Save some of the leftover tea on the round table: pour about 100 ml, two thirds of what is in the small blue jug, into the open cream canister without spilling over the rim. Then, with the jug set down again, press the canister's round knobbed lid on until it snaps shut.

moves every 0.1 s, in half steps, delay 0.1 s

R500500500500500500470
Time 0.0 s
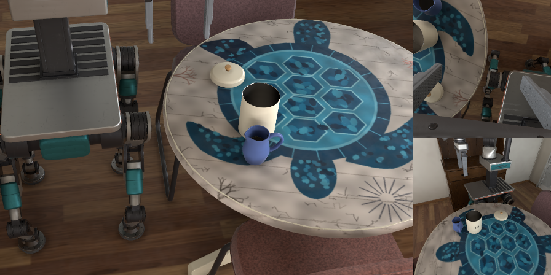C546 R497725555500600500402500481128e435615604

R508504496500494500500
R519508491500486497500
R528514485498474496500
R533518482497464493500
R537524480496458492500
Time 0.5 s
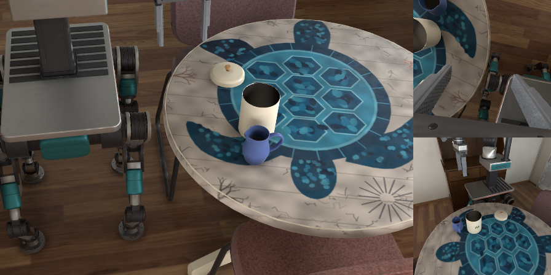C546 R500727554501600500404501472098e436616603

R541528478495454489500
R544532477495452489500
R545536476495452489500
R546538474497452490500
R548542475496452492500
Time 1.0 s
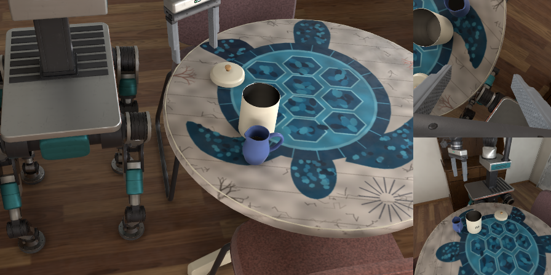C546 R508733549508600498419506441098e440620597

R549544473494452491500
R548548475495452489500
R548550475495452489500
R548552475497452490500
R550554475495452489500
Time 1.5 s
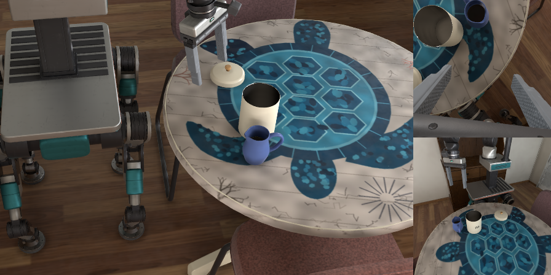C546 R518743544515599500445508417098e445627588

R550554475495452489500
R548556475495452489500
R548556475495452489500
R548558478497452490500
R548558478495452489500
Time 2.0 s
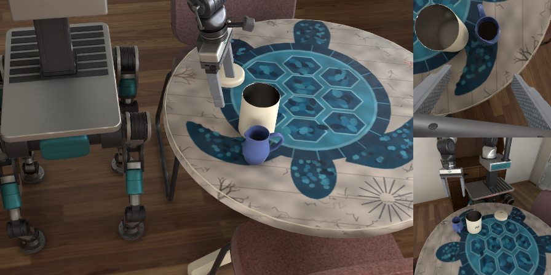C546 R529754539521598504478508403098e449638577

R547558480495452489500
R544558480494452491500
R543556482494454491500
R542556483495452489500
R539556484495452489500
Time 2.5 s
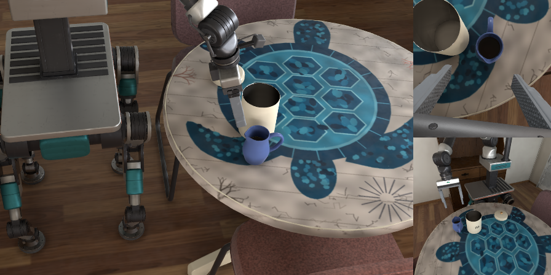C546 R538766535525596509513506401098e453653568

R535554486497452490500
R534550490497456490500
R530544492496460492500
R525540493496468492500
R522536496496476495500
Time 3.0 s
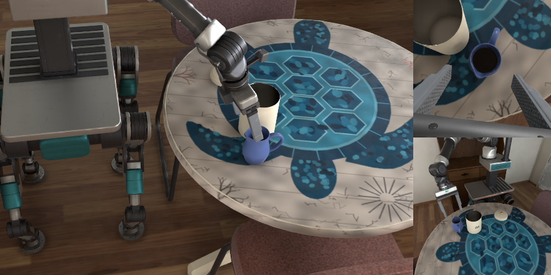C546 R545777532527595515545502411098e457671561

R515528496498484496500
hold
hold
hold
R502506501
R506530505
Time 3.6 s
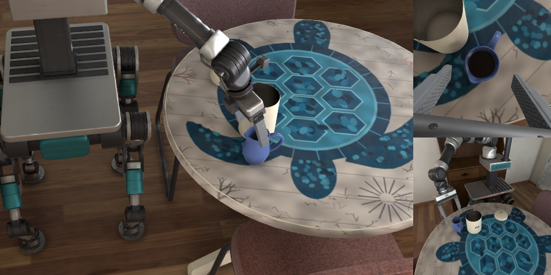C546 R548781532528595517553500415098e459679561

R511558508
R518584513499500502500
R521590512
R521580512
R516564512
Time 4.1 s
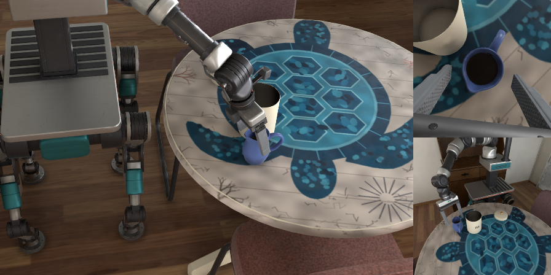C546 R550793533527595517553500415098e462688562

R513542507500500500500
R506524505
hold
hold
R500500500500500500460
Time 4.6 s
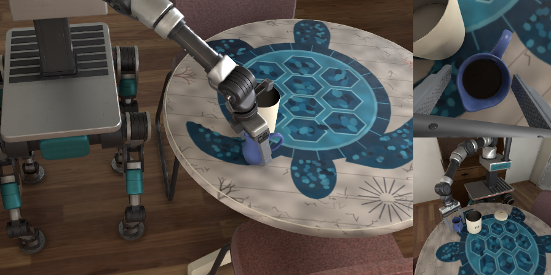C546 R552802535527595517553500415098e465698565

R500500500500500500460
R500500500500500500460
R500500500500500500490
R500500500500500500490
R500500500500500500490
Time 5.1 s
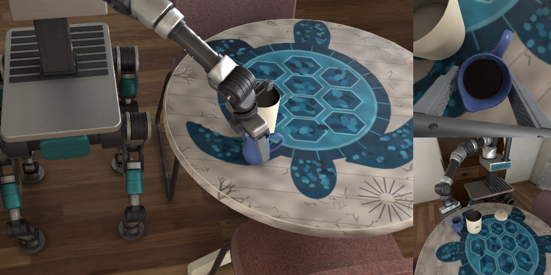C546 R552802535527595517553500415075e465698565

hold
hold
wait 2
R505480496
R510456493
R521422488501504496500
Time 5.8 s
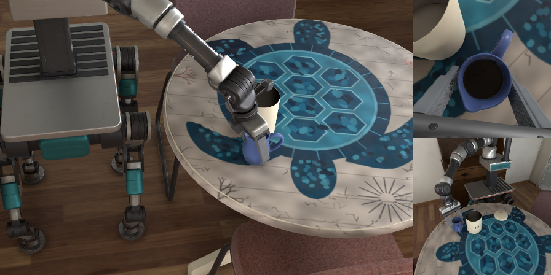C546 R553801535527595517553500415075e465698565

R528400488501510488500
R532394493502520480500
R533400499503526472500
R531414505503530468500
R530426509503530465500
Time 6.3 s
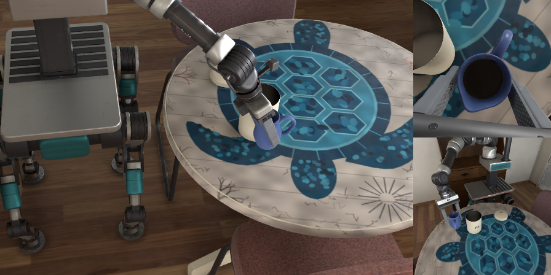C546 R559782533539591514543495410075e462683563

R527434514501530464500
R524440518499530464500
R521446522497530463500
R518452526496530465500
R516458529493532465500
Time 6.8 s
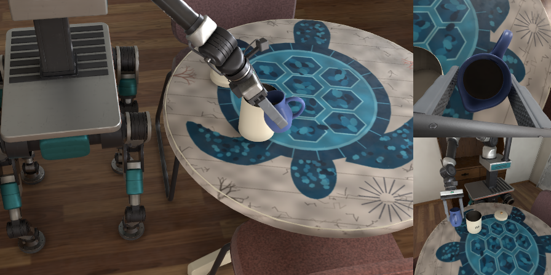C546 R564770537563578502519487403075e451666559

R514462535493530465500
R513468544490528466500
R511472553490526466500
R511480567491522469500
R511488577492516474500e522512511
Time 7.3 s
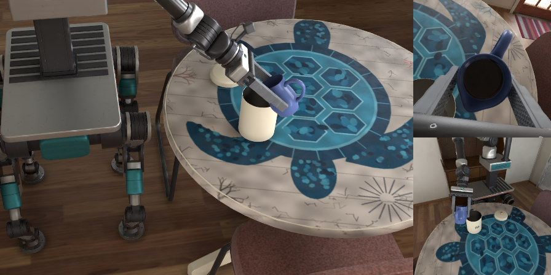C546 R567763545579559483494479402075e448659559

R509498573494508484500e525512513
R506502556496504492500e522512511
R503502534498500496500e514506508
Re508504503
hold
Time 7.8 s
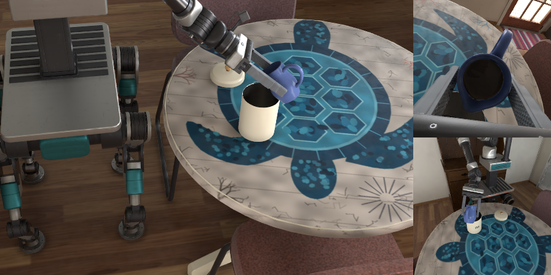C546 R569763558583551476487476404075e452661562

hold
R500498500
hold
hold
hold
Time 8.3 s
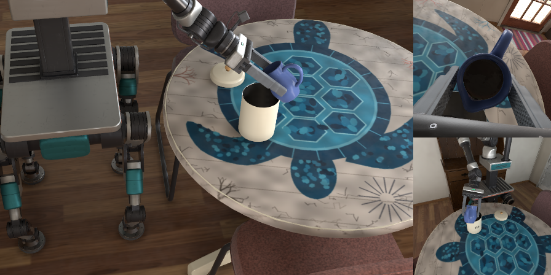C546 R569763558583551477487477404075e452661562

R501500498494502488500
R503504500489502477500
R503508500487500471500
R503504500487500471500
R501502498490500473500e493568473
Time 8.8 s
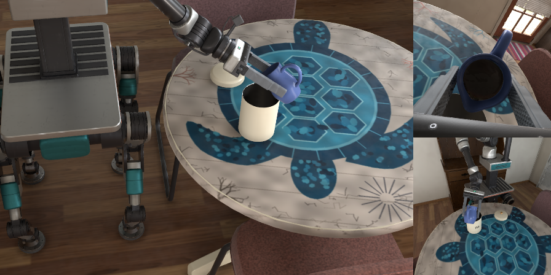C546 R569764558588540473484473405075e452667559

R500502500490500476500
R500502500491500479500
R500500500491500481500
R500502500493500483500
R499502502493500485500
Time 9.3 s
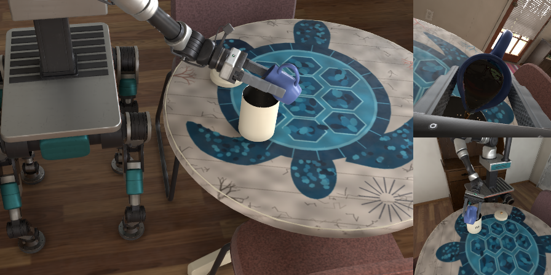C546 R569764557593523471479469407075e452679555

R499502502495500486500
R499500502495500486500
R499500502495500486500
R497500500495500486500
R497498500494500488500
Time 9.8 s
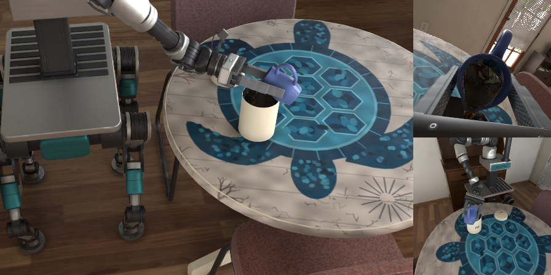C546 R569765558595513471476468408075e452687554

R499496502494500488500
R499496502494500488500
R499496502495500486500
R497498500495500486500
R497498500495500486500
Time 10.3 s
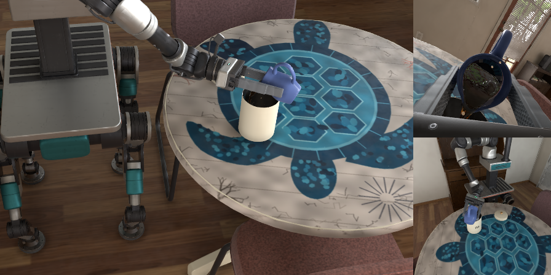C546 R569765558595504470473467410075e453692554

R498498499494500488500
R499498502494500488500
R497498500495500489500e497528500
R497498500495500489500
hold
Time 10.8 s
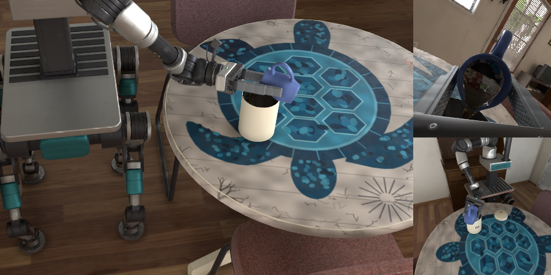C546 R569764558595494470470466411075e453698555

R497500500497500493500
hold
R500498500498500496500
hold
R500500500500500500500
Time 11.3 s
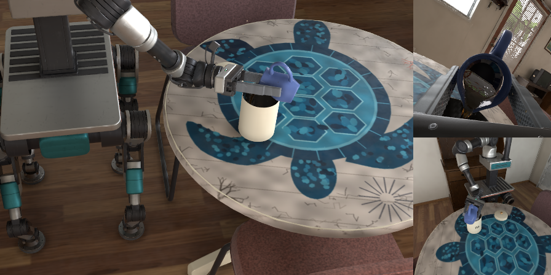C546 R568764558595490471469465411075e453701555

R501500498503500510500
R504500498509500521500
R505498496514500532500
R506500499518500537500
R504498501518500540500
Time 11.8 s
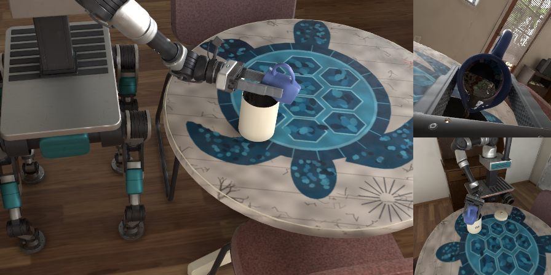C546 R569765557595504470473466410075e452695554

R503494500518500540500
R500492500518500540500
R497490500518500540500
R498490503520500541500
R496488505518500540500
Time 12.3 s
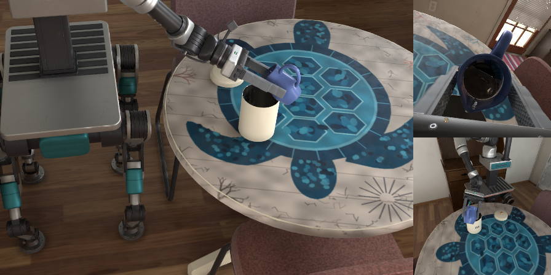C546 R569764557590535473482472406075e451675555

R495488504512500528500
hold
R497496500502500504500
hold
hold
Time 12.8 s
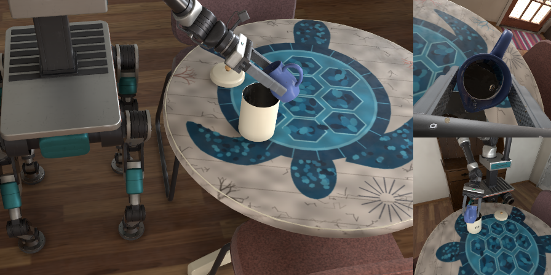C546 R569763558583551476487476404075e453661561

hold
R497494463500498503500
R491492430503496510500
R489498406506488519500
R487508412512480528500
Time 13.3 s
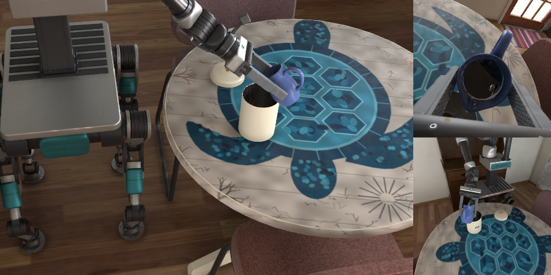C546 R568762551581554478489477403075e451660560

R486520431513474534500
R485526445511472535500
R482532460509470536500
R480536466506470536500
R478540472504468535500
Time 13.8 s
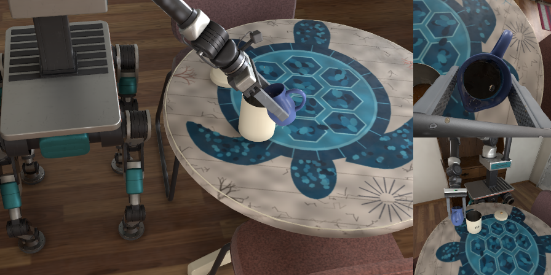C546 R565767538568573498513485402075e449661558

R476546475503468537500
R474554481501468536500
R471560486500470537500
R469568492499470536500
R465578494497470535500
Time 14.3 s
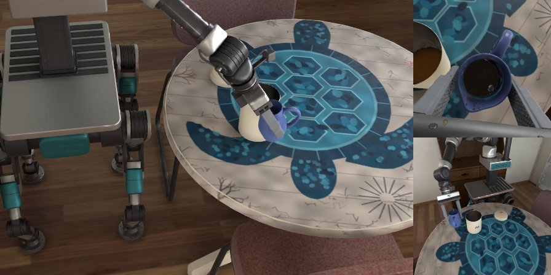C546 R560778534545589512538494408075e457674560

R466590500496474526500
R468596504496480519500
R473588507
R481570509499494504500
R490546507
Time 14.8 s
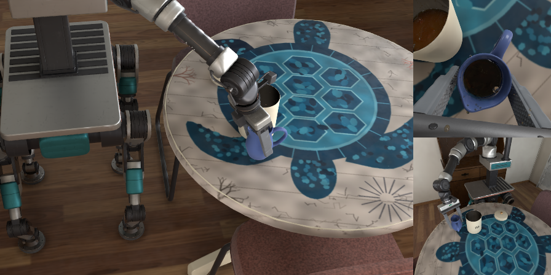C546 R554797534527595516552499415075e465694565

R495526504
R499512502
R500506500500500500519
R501502498
hold
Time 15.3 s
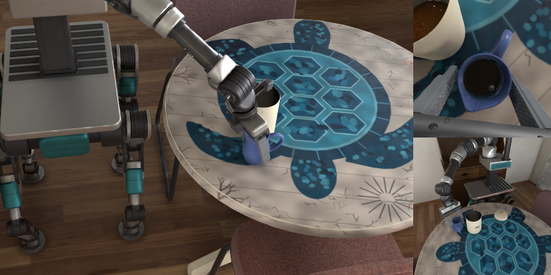C546 R552802535527595517553500415091e465698565

hold
hold
hold
R494468498
R490434497
